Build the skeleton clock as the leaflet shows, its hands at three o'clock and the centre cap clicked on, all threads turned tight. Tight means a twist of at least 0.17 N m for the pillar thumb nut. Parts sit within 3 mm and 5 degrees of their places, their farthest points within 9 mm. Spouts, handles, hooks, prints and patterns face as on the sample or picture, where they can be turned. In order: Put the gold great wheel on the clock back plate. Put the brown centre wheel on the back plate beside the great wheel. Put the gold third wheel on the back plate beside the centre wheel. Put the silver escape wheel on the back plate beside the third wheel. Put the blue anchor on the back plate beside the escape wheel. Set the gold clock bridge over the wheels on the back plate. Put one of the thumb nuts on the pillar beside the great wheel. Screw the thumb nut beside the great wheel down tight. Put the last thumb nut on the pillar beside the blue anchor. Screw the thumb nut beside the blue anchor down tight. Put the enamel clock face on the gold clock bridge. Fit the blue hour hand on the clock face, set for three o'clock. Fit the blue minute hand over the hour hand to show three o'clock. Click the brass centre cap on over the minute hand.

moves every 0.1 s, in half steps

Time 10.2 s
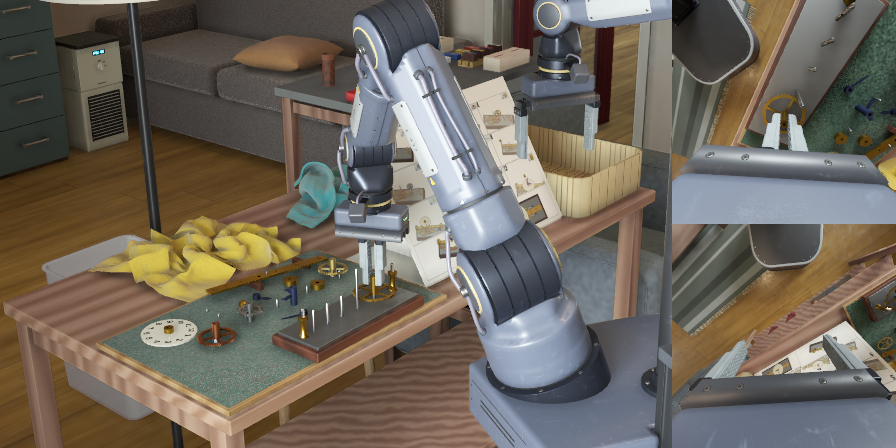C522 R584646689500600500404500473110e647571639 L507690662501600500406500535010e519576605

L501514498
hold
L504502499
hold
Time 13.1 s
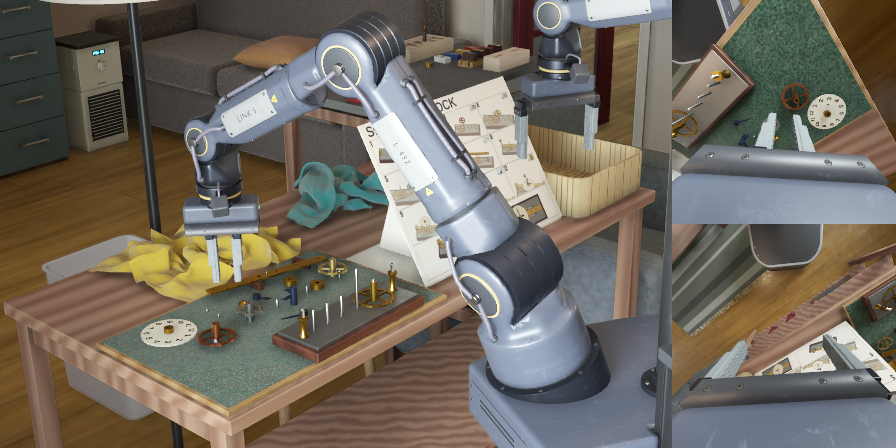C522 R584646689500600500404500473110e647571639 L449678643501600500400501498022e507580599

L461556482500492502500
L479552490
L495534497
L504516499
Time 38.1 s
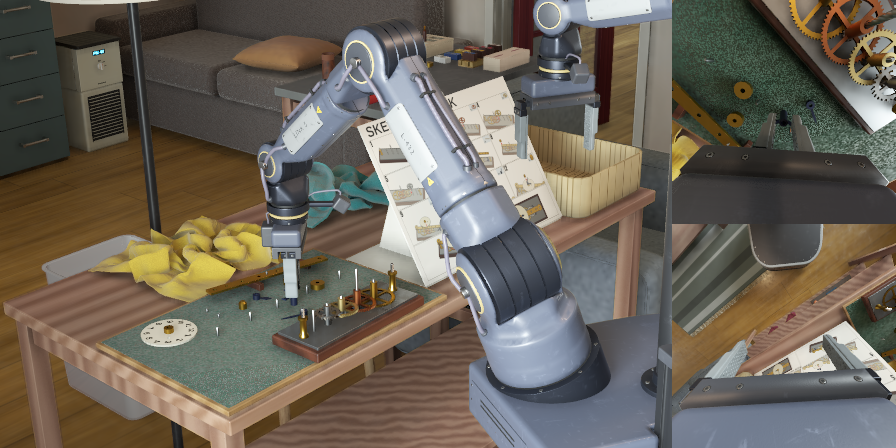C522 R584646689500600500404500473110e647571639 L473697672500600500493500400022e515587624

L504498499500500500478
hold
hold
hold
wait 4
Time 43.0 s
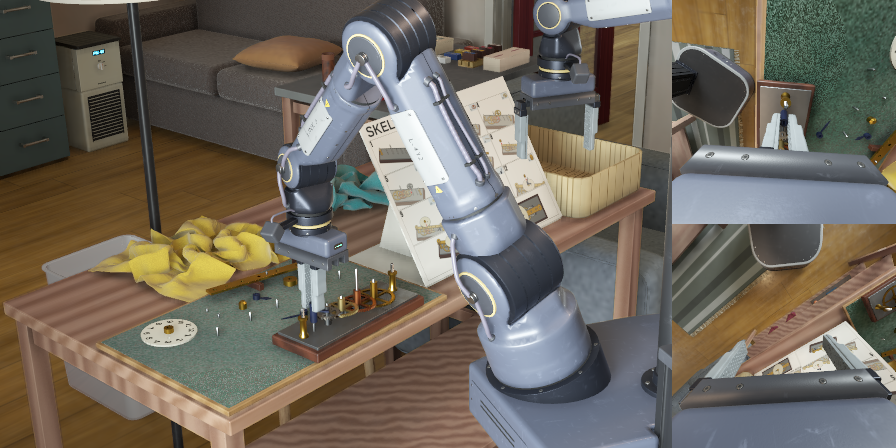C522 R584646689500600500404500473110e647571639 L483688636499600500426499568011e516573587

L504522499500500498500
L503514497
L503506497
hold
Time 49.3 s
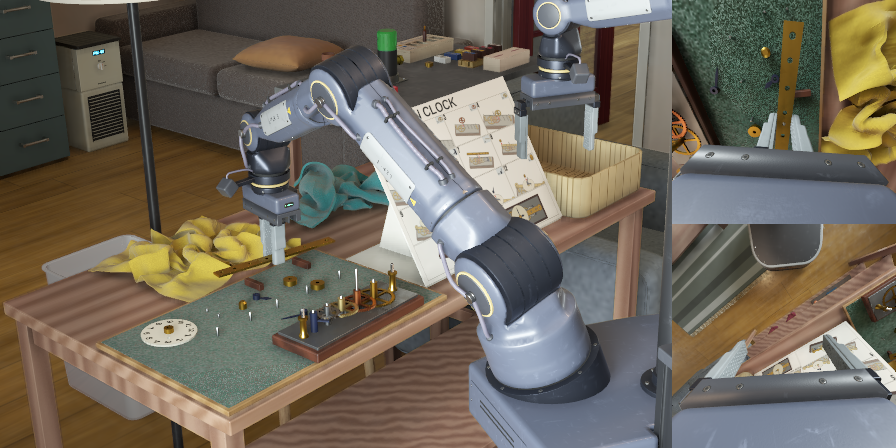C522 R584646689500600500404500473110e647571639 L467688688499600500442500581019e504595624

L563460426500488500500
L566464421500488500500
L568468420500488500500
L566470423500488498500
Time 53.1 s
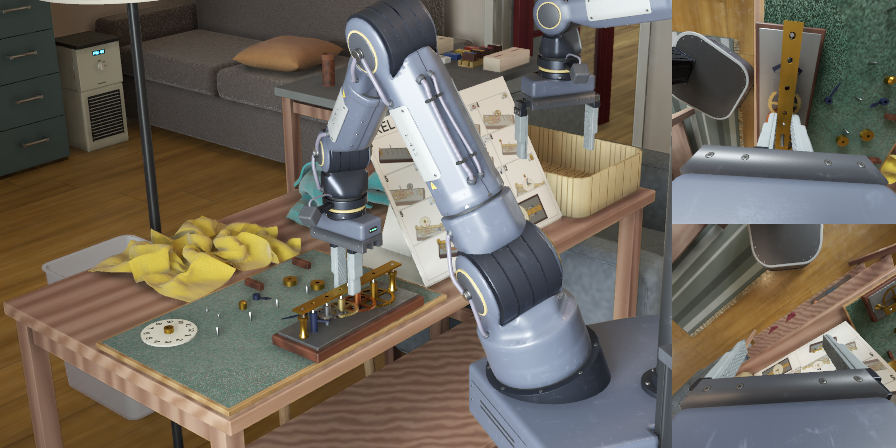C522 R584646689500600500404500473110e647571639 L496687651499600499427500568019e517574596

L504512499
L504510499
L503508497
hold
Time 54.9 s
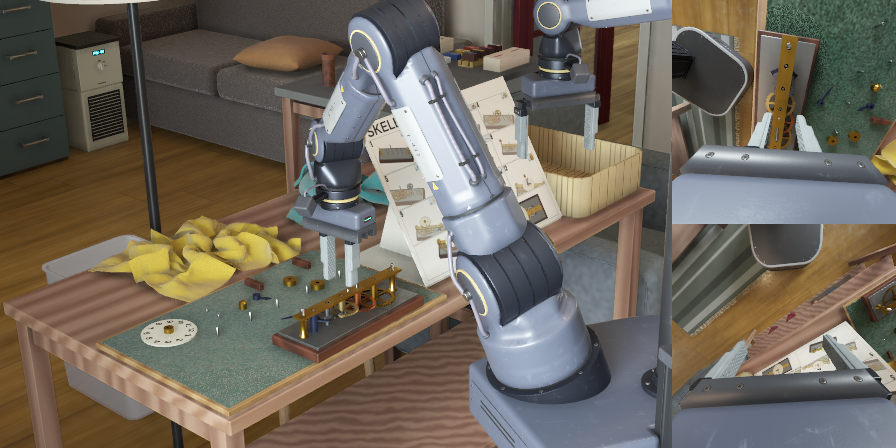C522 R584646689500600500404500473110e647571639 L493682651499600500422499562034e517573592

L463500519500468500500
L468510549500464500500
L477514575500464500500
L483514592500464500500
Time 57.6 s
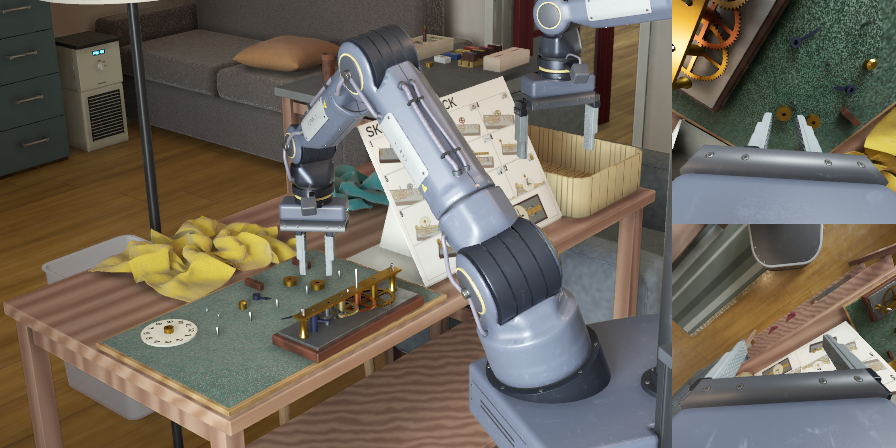C522 R584646689500600500404500473110e647571639 L483696686500600500401500516034e513590627

L503534497
L503526497
L503514497
L503506497
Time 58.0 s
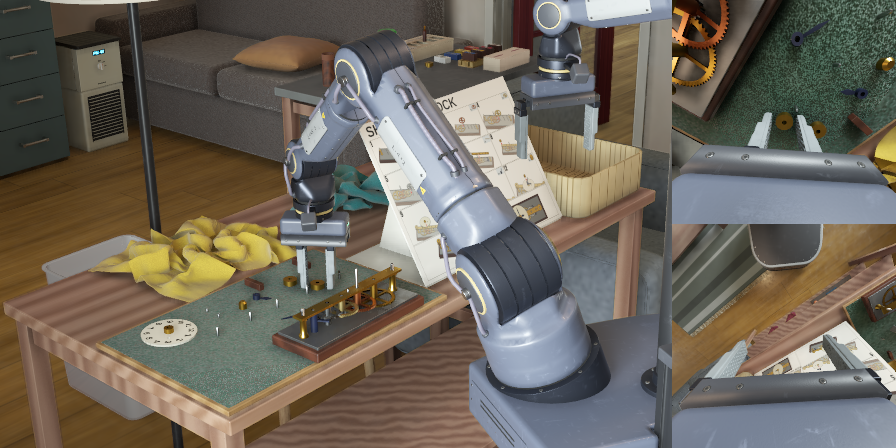C522 R584646689500600500404500473110e647571639 L484702686500600500401500517034e512593629

hold
L502500500500500500466
hold
hold
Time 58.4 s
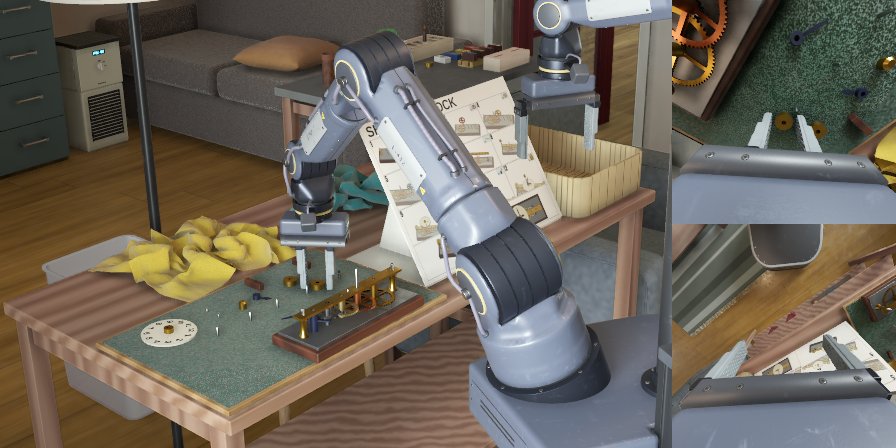C522 R584646689500600500404500473110e647571639 L483702686500600500401500517034e512593629

L503500497
hold
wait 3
L503488497
L505474497500496500500
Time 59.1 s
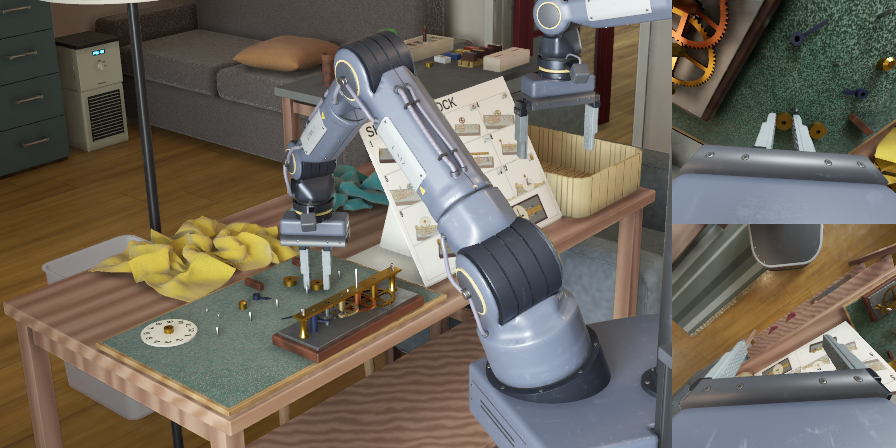C522 R584646689500600500404500473110e647571639 L483701686500600500401500517023e512592629

L517458492500482500500
L530452487498464500500
L544452479499442502500
L558458474500426502500
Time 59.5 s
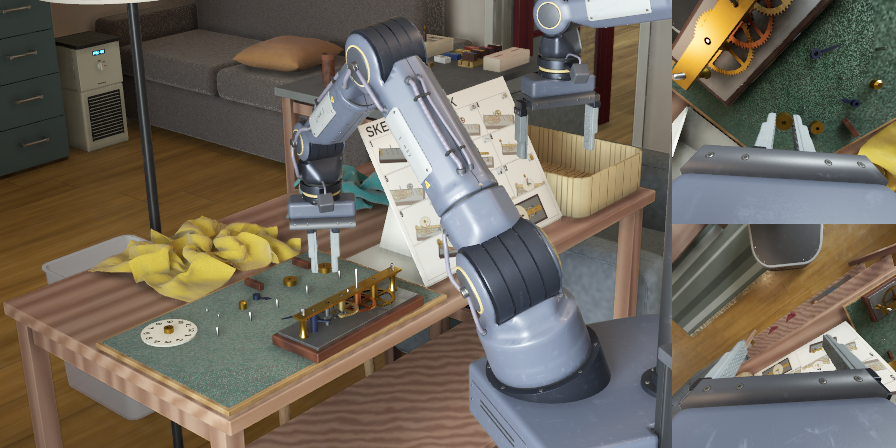C522 R584646689500600500404500473110e647570639 L487693685500600500400500500023e517586625

L563462471500418500500
L561466471500418500500
L561470471500418500500
L563472471500416500500
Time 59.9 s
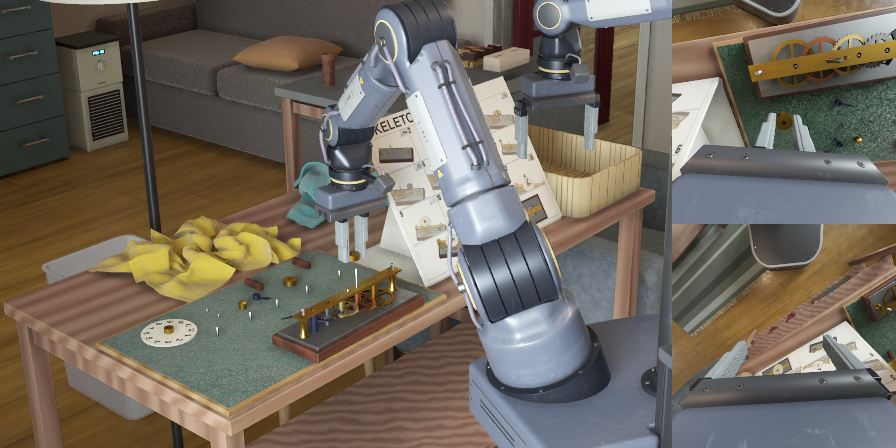C522 R584646689500600500404500473110e647571639 L500685678499600500420500439023e527578618

L561472471500418500500
L559476472498420500500
L554484475500428500500
L546494479500440500500
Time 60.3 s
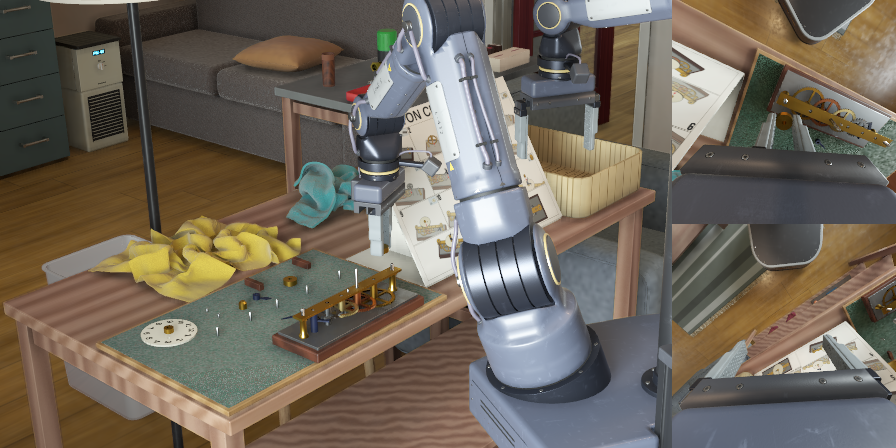C522 R584646689500600500404500473110e647571639 L512680673499600500465500406023e536573613

L528506487500464500500
L513516493500484500500
L505514497
hold
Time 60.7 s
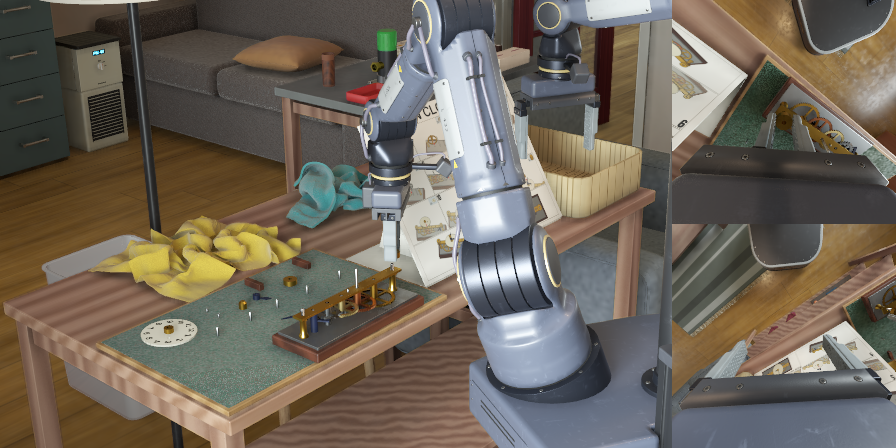C522 R584646689500600500404500473110e647571639 L515682671500600500481500402023e538572613

hold
hold
L502502500
L502506500
L502510500
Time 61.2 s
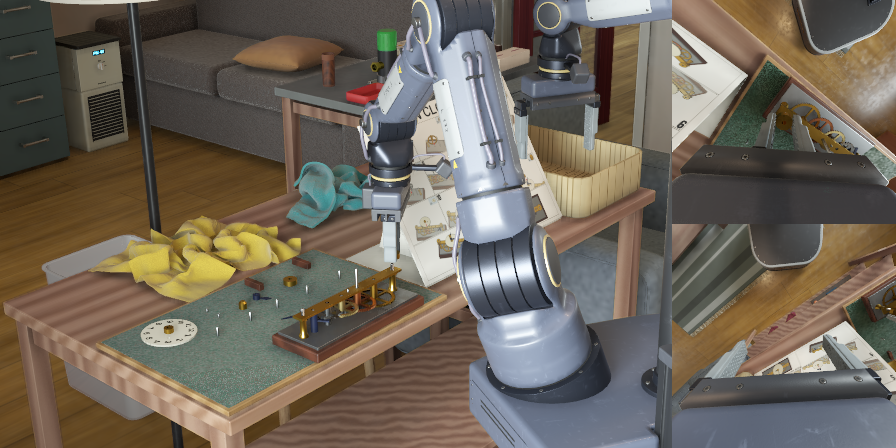C522 R584646689500600500404500473110e647571639 L515682671500600500480500402023e538573613

L503512497
L503512497
L503510497
L502510500
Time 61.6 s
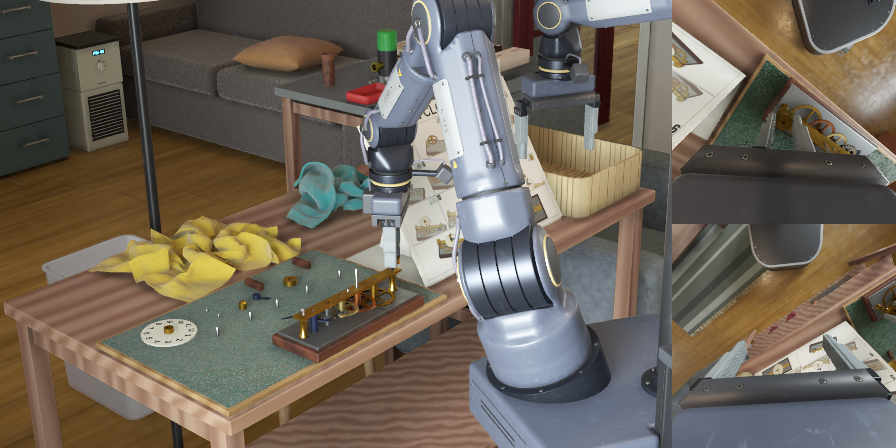C522 R584646689500600500404500473110e647571639 L515685671500600500480500402023e538573615

L504510499
L504508499
hold
hold
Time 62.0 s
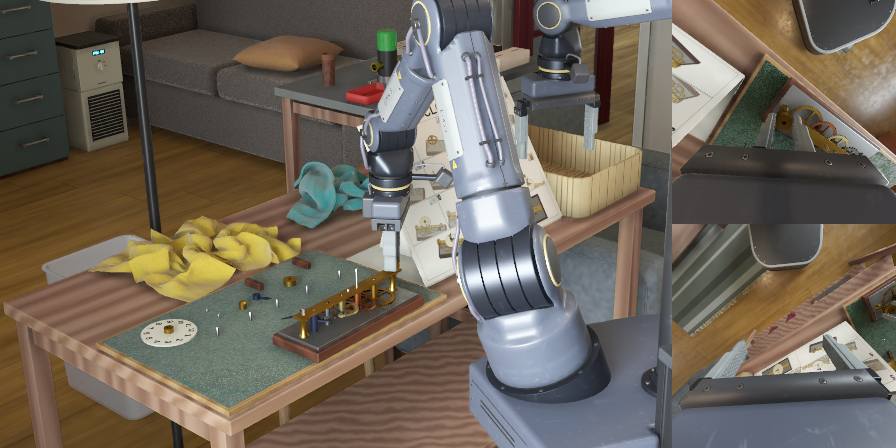C522 R584646689500600500404500473110e647571639 L515686671500600500480500402023e538574616

L504500499500524500500
L504500499500550500500
L504502499500580500500
L504502499500600500500
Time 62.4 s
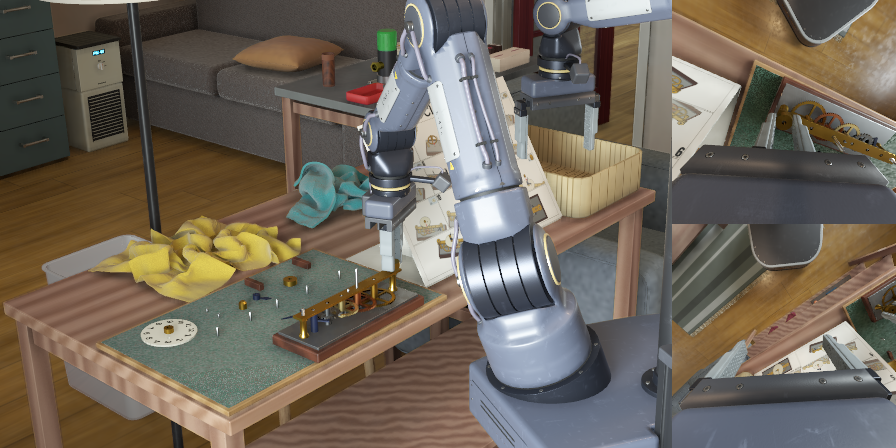C522 R584646689500600500404500473110e647571639 L515686671500600500451500413023e535574615

L504502499498610500500
L504502499498612500500
L504502499500612500500
L504502499500610500500
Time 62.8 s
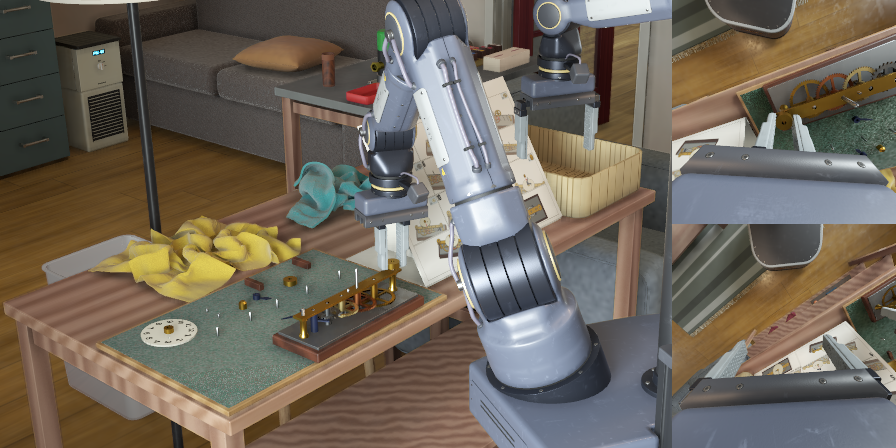C522 R584646689500600500404500473110e647571639 L515686671500600500407500463023e528575612

L504502499500612500500
L504502499500612500500
L502502500500612500500
L501502498500614500500
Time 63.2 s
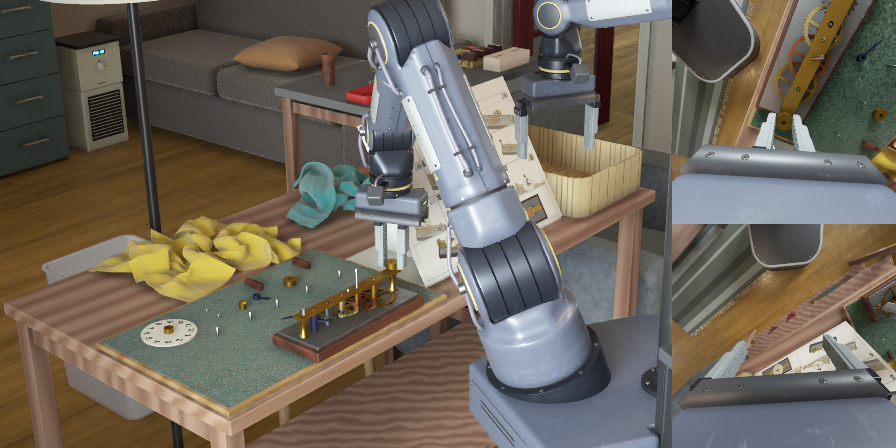C522 R584646689500600500404500473110e647571639 L515686671500600500413500549023e523576611

L501502498500612500500
L502502500498610500500
L502502500498610500500
L502502500498612500500e477516507
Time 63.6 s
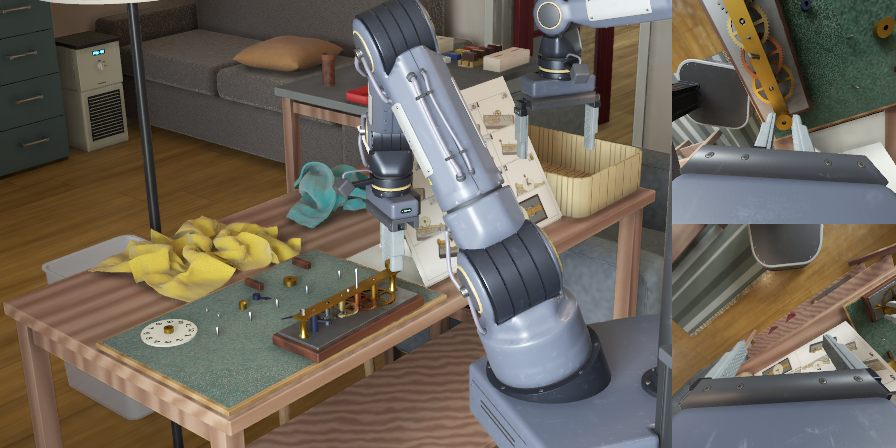C522 R584646689500600500404500473110e647571639 L515686671500600500474500596023e518577609

L502502500498612500500
L502502500498612500500
L502502500498610500500
L502502500498608500500
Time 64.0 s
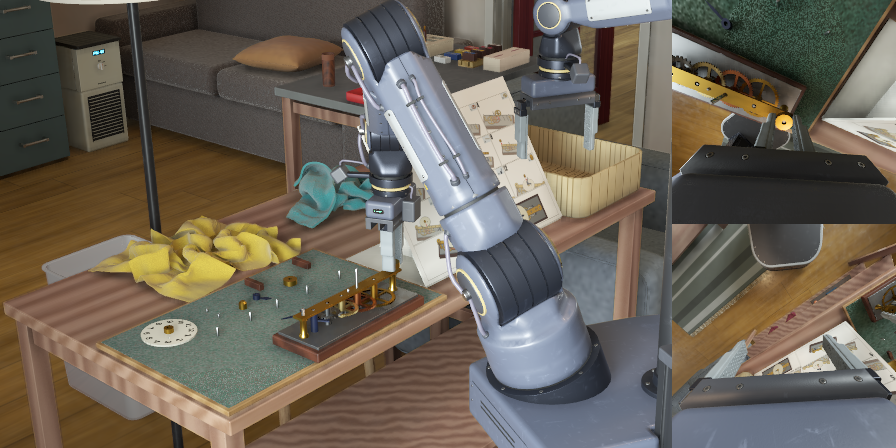C522 R584646689500600500404500473110e647571639 L515686671500600500550500587023e514579608

L502502500500594502500
L502502500500570502510
L502502500500540502508
hold
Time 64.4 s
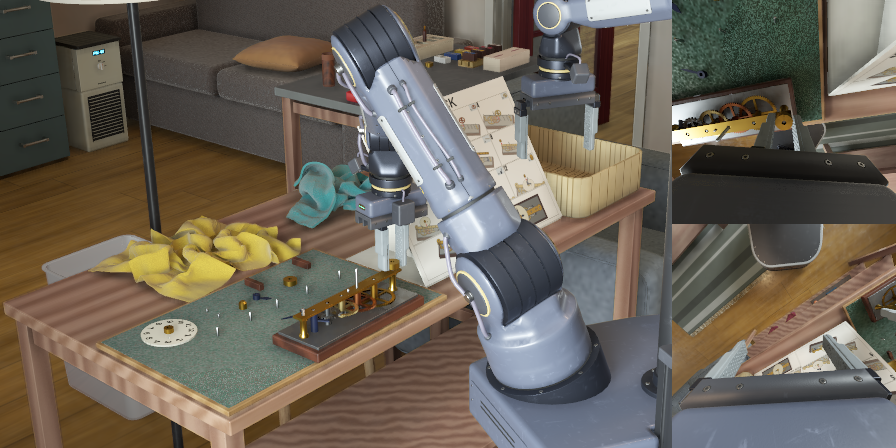C522 R584646689500600500404500473110e647571639 L515686671500600500586500551031e511580607

hold
L503500497500496500500
L503500497500474500500
L504500499500448500500
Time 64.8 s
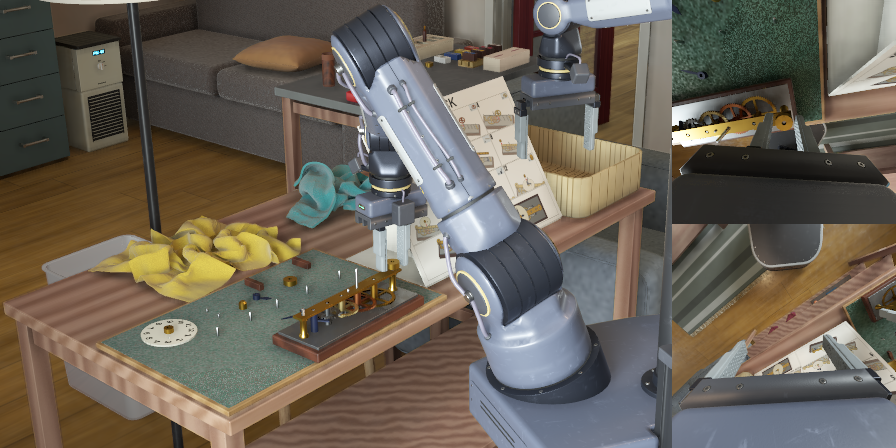C522 R584646689500600500404500473110e647571639 L515686671499600500583500555031e512580607

L504500499500422500500
L502502500500404500500
L502502500500392502500
L504500499500390502500
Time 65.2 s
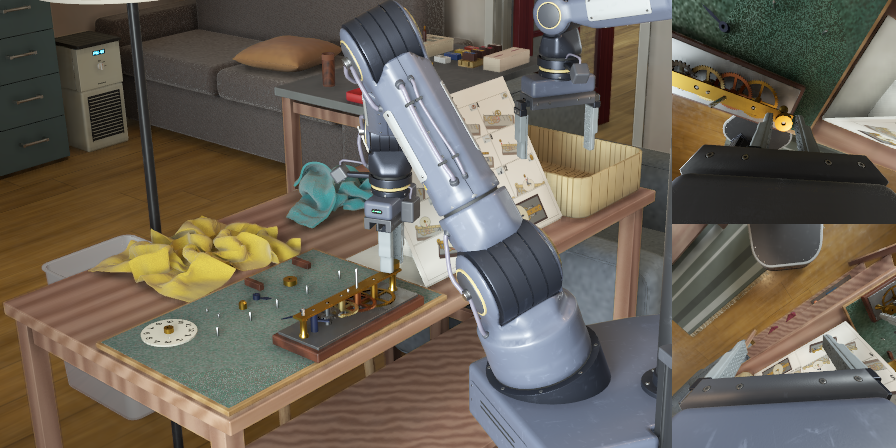C522 R584646689500600500404500473110e647571639 L515687671499600500534500594031e515579608

L503500497500390502500
L503500497502392500500
L503500497502390500500
L504500499500392500500
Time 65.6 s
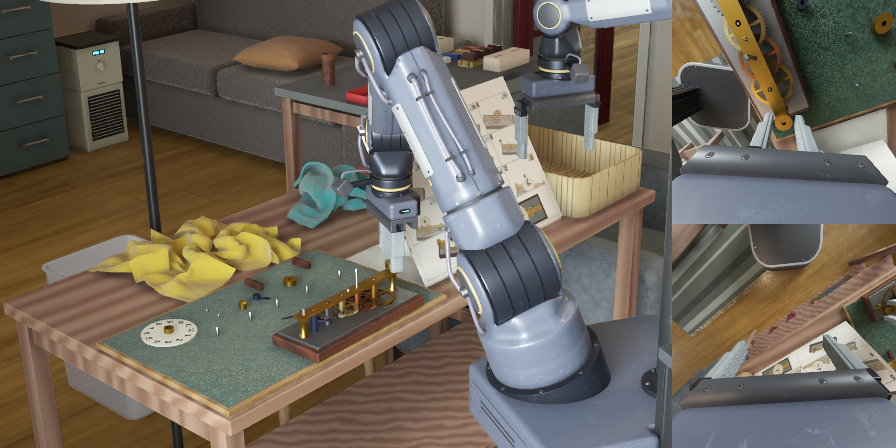C522 R584646689500600500404500473110e647571639 L515686671500600500458500591031e519577609

L504502499500390500500
L502502500500392502500
L501500498500392502500e522500524
L503500497500390500500
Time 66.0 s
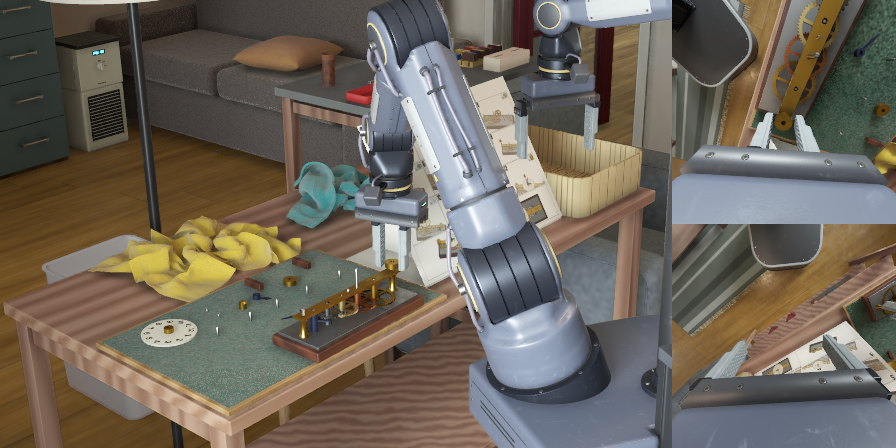C522 R584646689500600500404500473110e647571639 L515687671499600500407499536031e524576611

L504500499502388500500
L504500499502392500500
L503500497500394502500
L503500497500392500500
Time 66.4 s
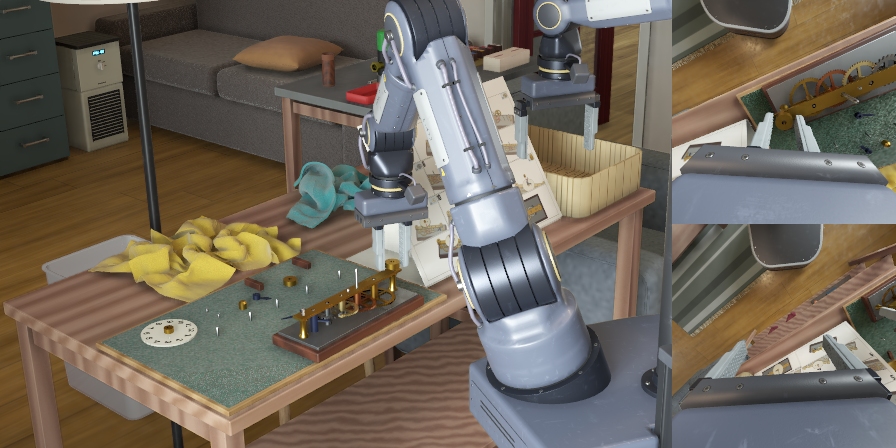C522 R584646689500600500404500473110e647571639 L515686671500600500405500469031e530575613

L504502499500390500500
L504502499500390500500
L504500499500392502500
L503500497500392502500
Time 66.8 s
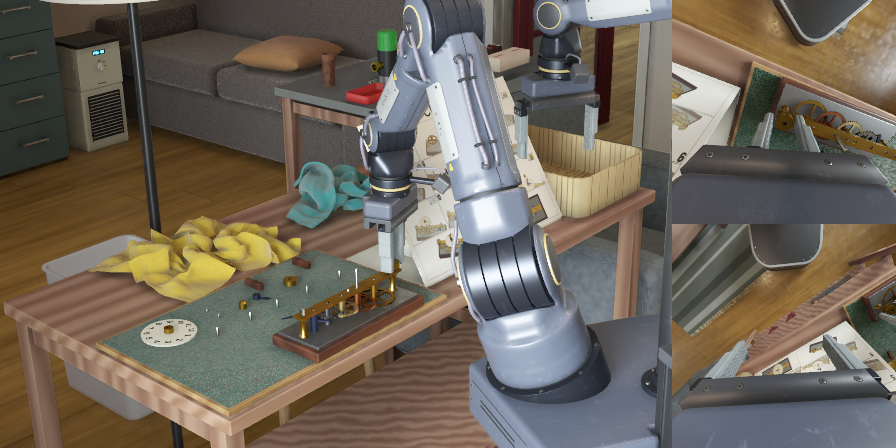C522 R584646689500600500404500473110e647571639 L515687672499600500463499407031e536574615

L503500497502392501500
L501500498502394500500
L501500498500410500500e528512532
L504500499500430500500
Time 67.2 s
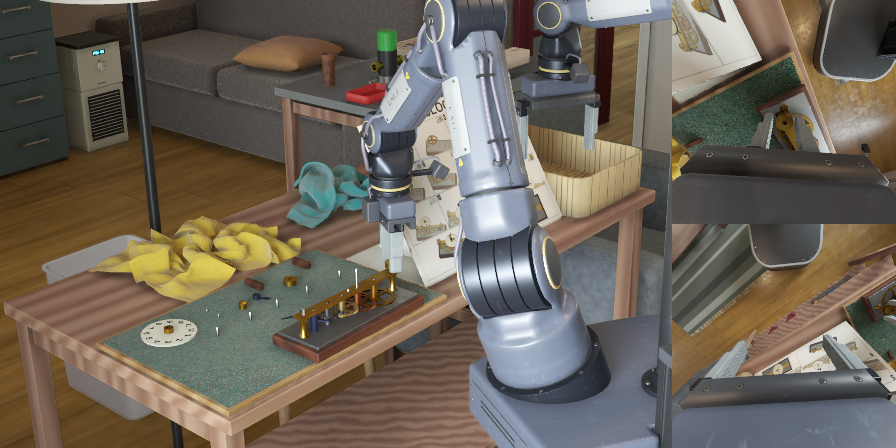C522 R584646689500600500404500473110e647571639 L515687671500600500534500406031e543574618

L504500499500460502500
L503500497
hold
L503500497500502500469
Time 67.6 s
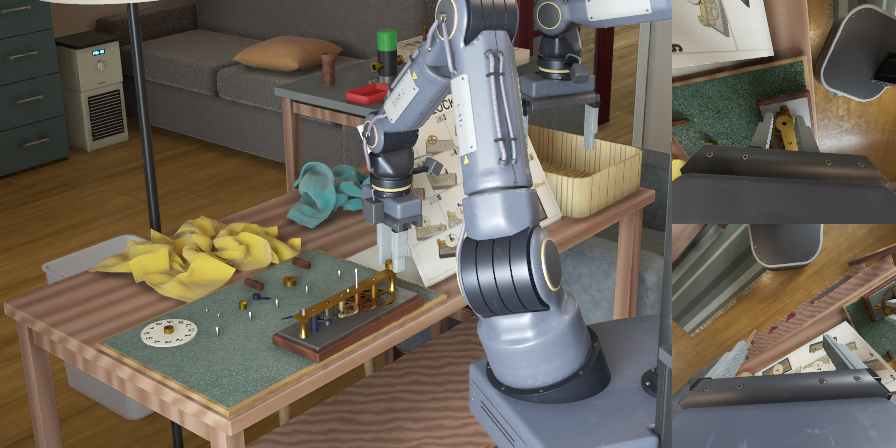C522 R584646689500600500404500473110e647571639 L515687671499600500550500413031e546574619

hold
hold
hold
hold
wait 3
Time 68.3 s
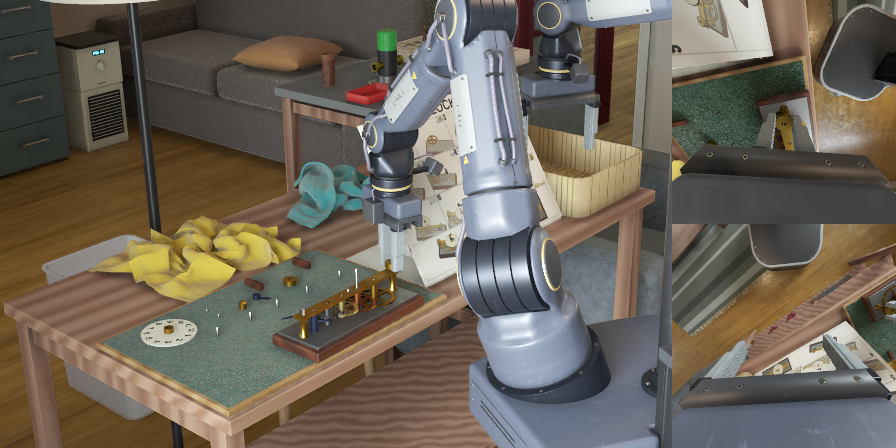C522 R584646689500600500404500473110e647571639 L515687671499600500550500413023e546574619

L502500500500524500500
L502500500500552500500
L502500500500578500500
L502500500500598500500
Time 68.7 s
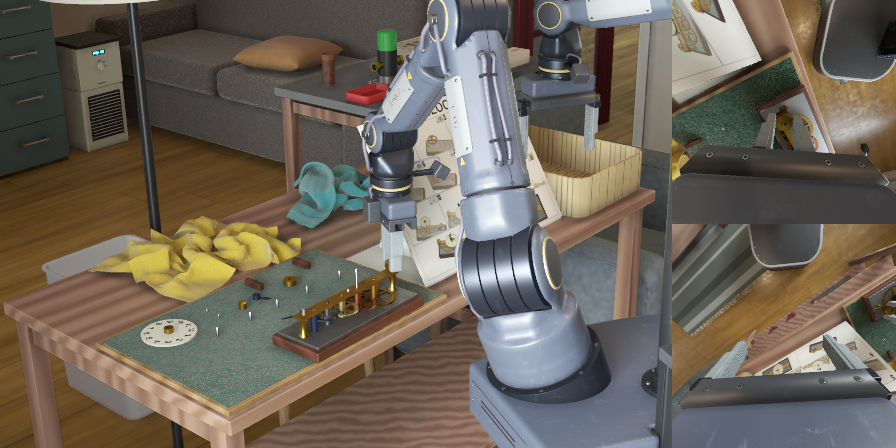C522 R584646689500600500404500473110e647571639 L515687671499600500520500402023e542574618

L502500500500606500500
L502500500498610500500
L502500500498610500500
L502500500498612500500
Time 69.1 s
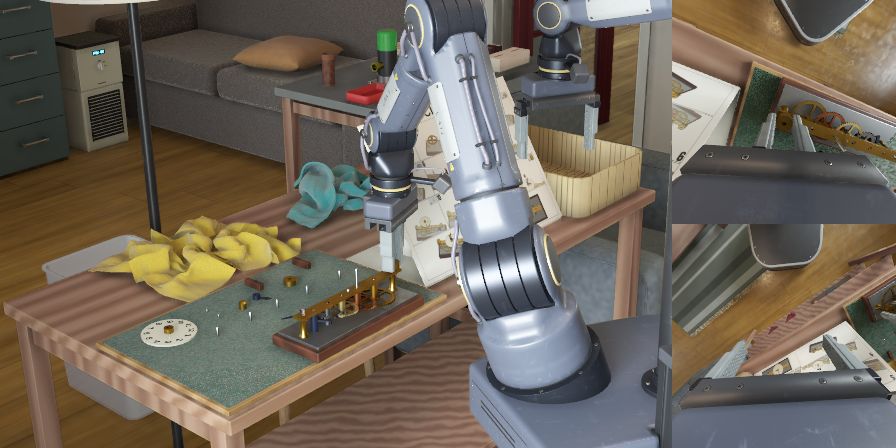C522 R584646689500600500404500473110e647571639 L515687671500600500447500415023e535574615

L502500500498610500500
L502500500500610500500
L502500500500610500500
L502500500500612500500
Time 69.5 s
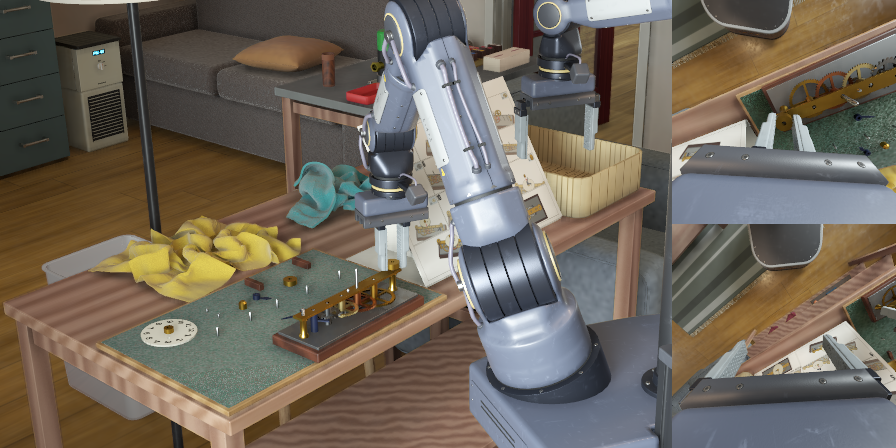C522 R584646689500600500404500473110e647571639 L515687671499600500403499477023e528575612

L502500500500610500500
L502500500500612500500
L504500499500610500500
L504500499498610500500
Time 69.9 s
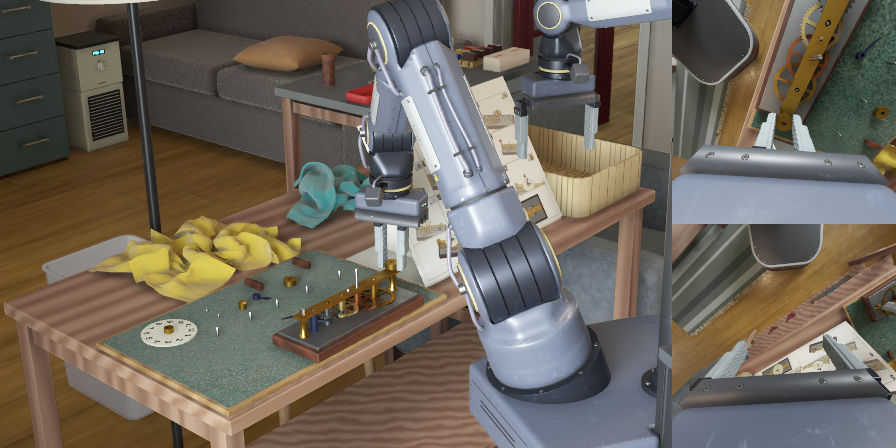C522 R584646689500600500404500473110e647571639 L515687671499600500414499551023e523576610

L504500499498612500500
L504500499498610500500
L504502499498608500500
L504502499498610500500
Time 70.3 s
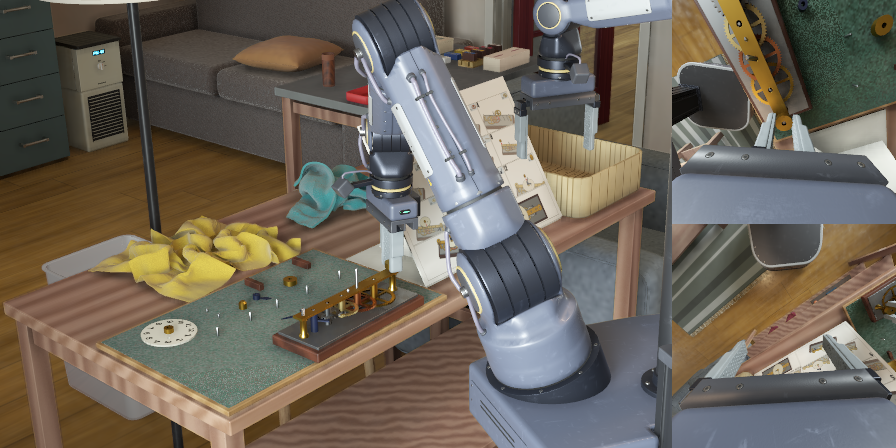C522 R584646689500600500404500473110e647571639 L515687671499600500476499597023e518578609

L504502499498608500500
L504502499498610500500
L504502499498608500500
L504502499496604501500
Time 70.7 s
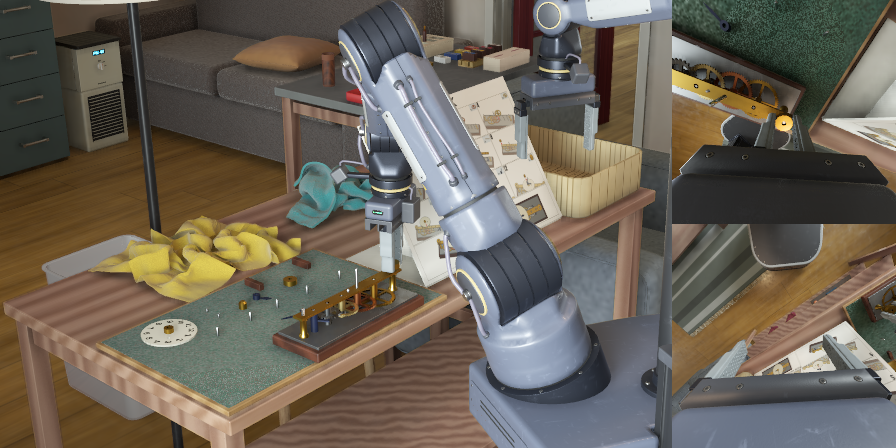C522 R584646689500600500404500473110e647571639 L515687671499600501550499586023e513579608

L504502499496592501500
L504502499498570500510
L504500499500540502508
hold
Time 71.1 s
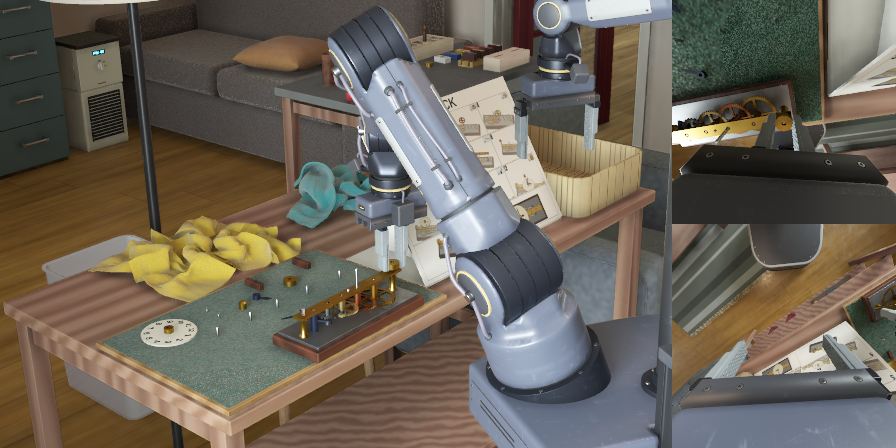C522 R584646689500600500404500473110e647571639 L515687671500600500585500552023e510581607

hold
L501502498498496500500
L501502498498476500500
L501502498500450500500
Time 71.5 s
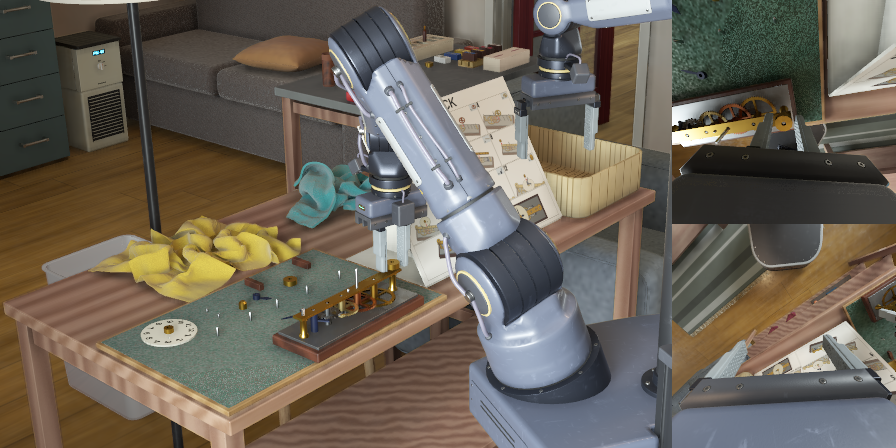C522 R584646689500600500404500473110e647571639 L515687671499600499583501555031e511581608

L504500499502422501500e514498515
L503500497502402501500
L503500497500394500500
L503500497500390500500
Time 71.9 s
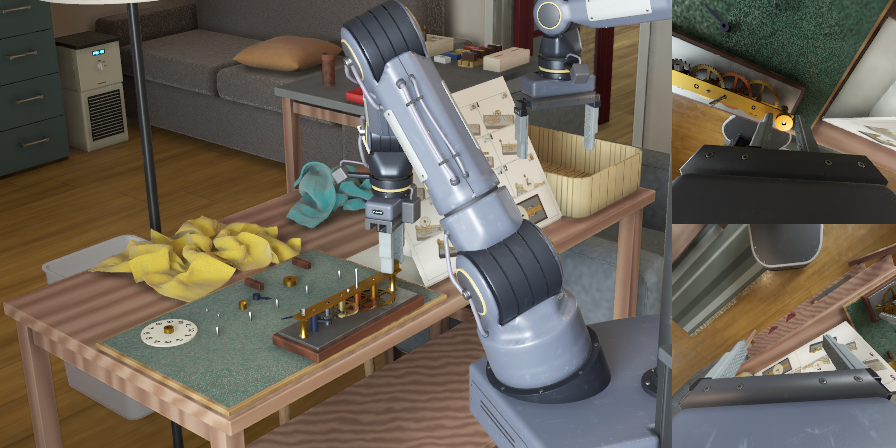C522 R584646689500600500404500473110e647571639 L515687671499600500534500594031e515579608

L504500499500392500500
L504500499500388502500
L502500500500392502500
L504500499500390500500
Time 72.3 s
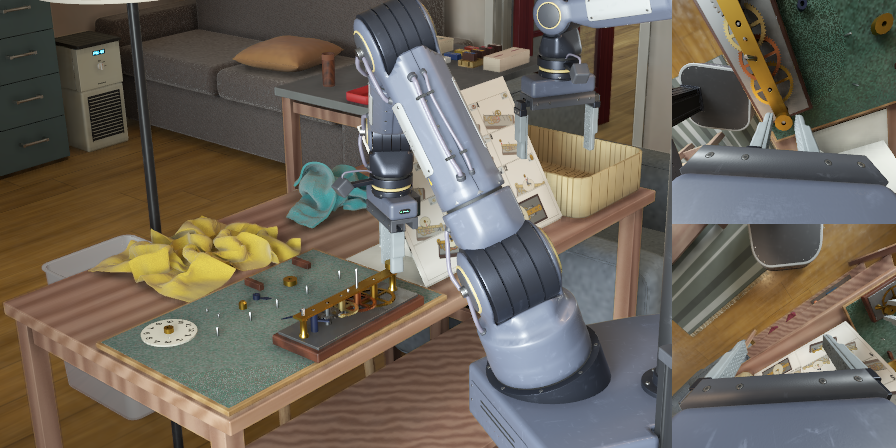C522 R584646689500600500404500473110e647571639 L515687671499600500459500591031e519577610

L503500497502390500500
L503502497502392501500
L504500499500392502500
L504500499500392500500
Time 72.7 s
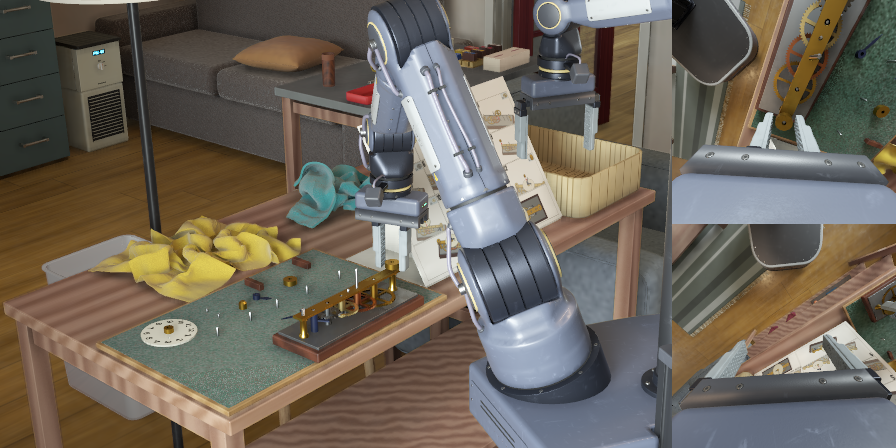C522 R584646689500600500404500473110e647571639 L515687671499600500406499535031e524576611

L502500500500392500500
L501500498500390500500
L503500497502390501500
L503500497502392501500e527502527
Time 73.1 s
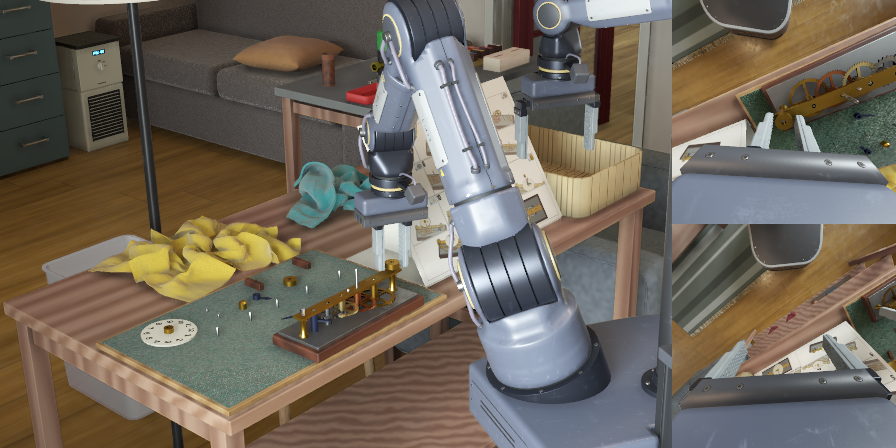C522 R584646689500600500404500473110e647571639 L515687671499600500409499459031e529575613

L503500497500390500500
L504500499500392500500
L502502500500390500500
L503500497500390502500
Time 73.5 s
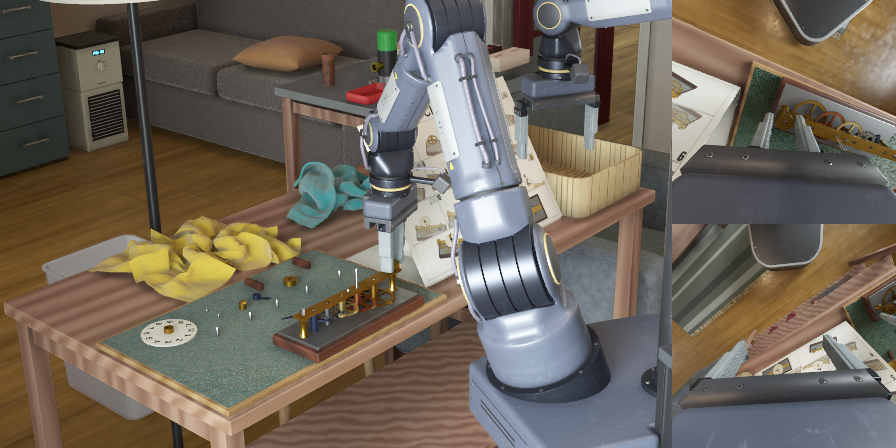C522 R584646689500600500404500473110e647570639 L515687671500600500464499407031e536574616

L503500497500392502500
L503500497502390501500
L502500500502392500500
L503500497500392500500
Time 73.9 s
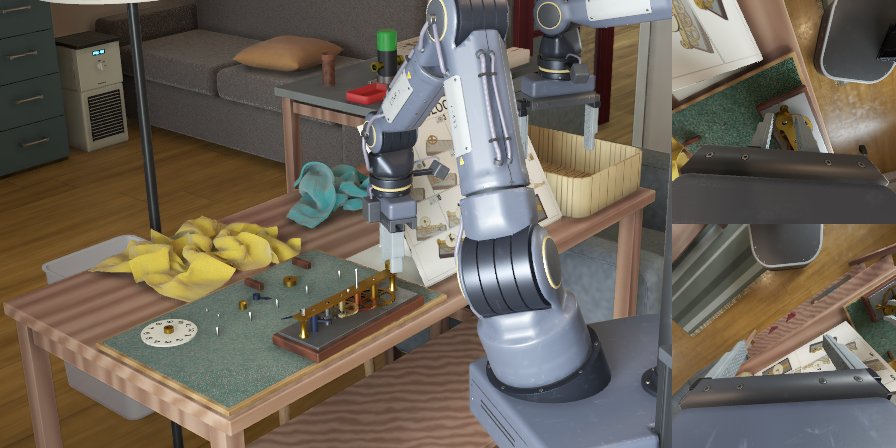C522 R584646689500600500404500473110e647570639 L515687671499600500539500408031e544574618

L504500499500390500500
L504500499500396502500
L504500499502412501500
L503500497500430502500
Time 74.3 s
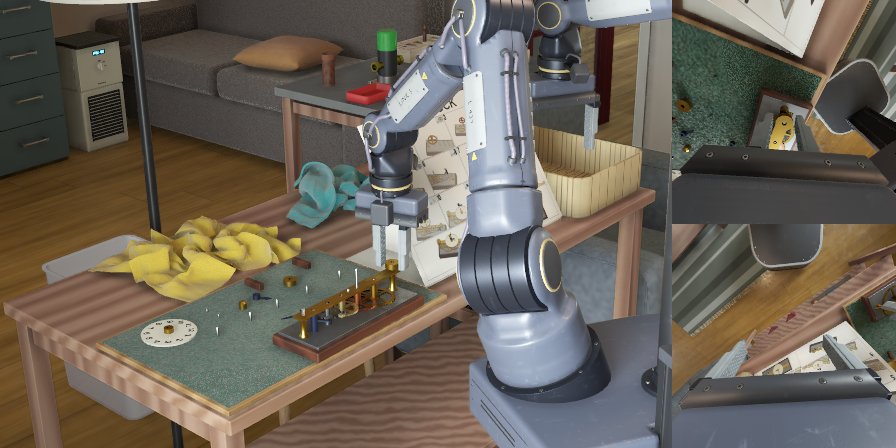C522 R584646689500600500404500473110e647570639 L515687672499600500591501458031e553576622

L501500498500460500500
hold
hold
L503500497500502500469
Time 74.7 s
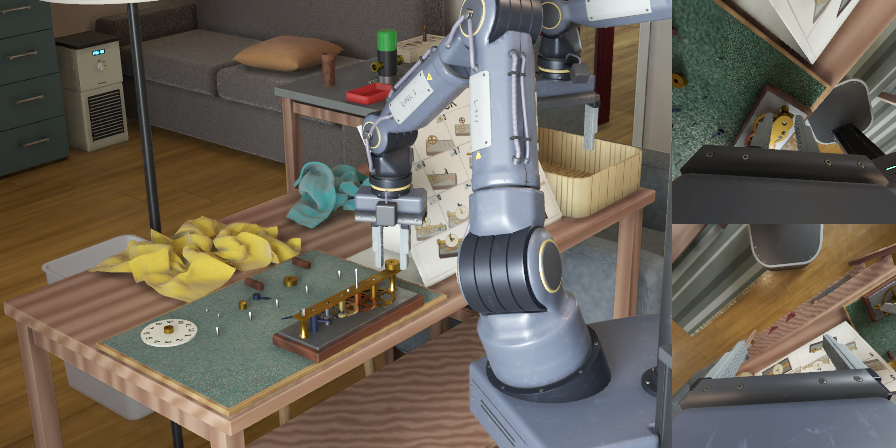C522 R584646689500600500404500473110e647570639 L515687672500600500597500475031e555576623

hold
hold
L503500497500500502500
hold
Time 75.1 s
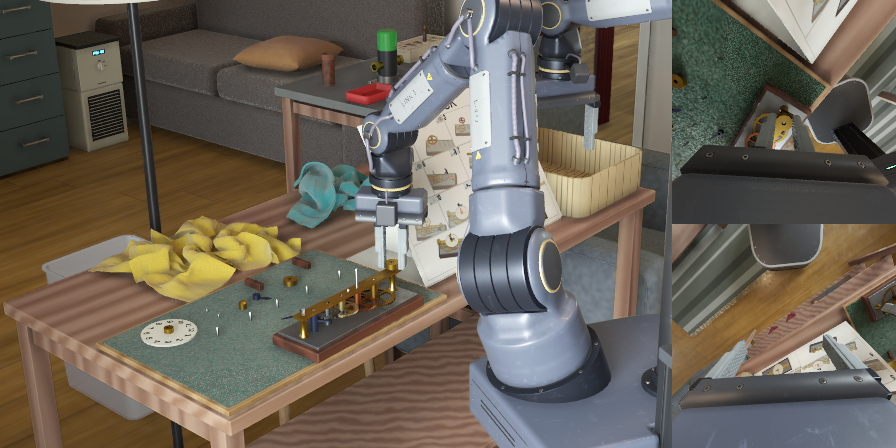C522 R584646689500600500404500473110e647570639 L515687671500600500597500474023e555576623

hold
L501500498500524500500
L501500498500552500500
L501500498500580500500
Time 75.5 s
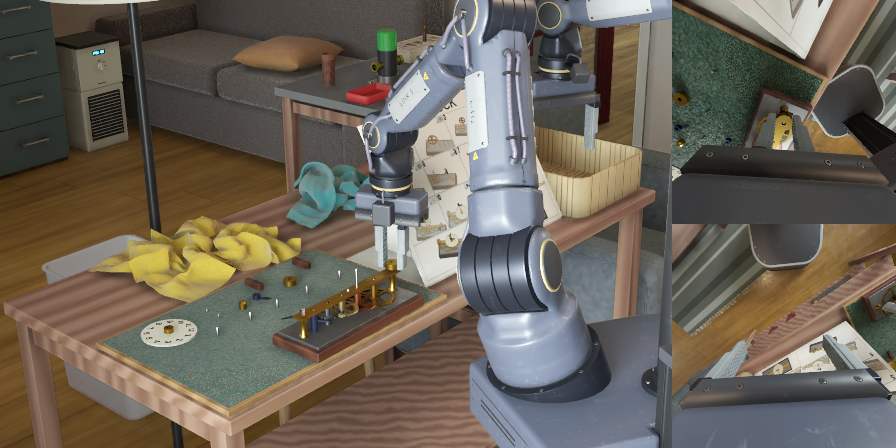C522 R584646689500600500404500473110e647570639 L515687671500600500588500452023e553576622

L501500498500598500500
L501500498500606500500
L501500498500608500500
L501500498498610500500
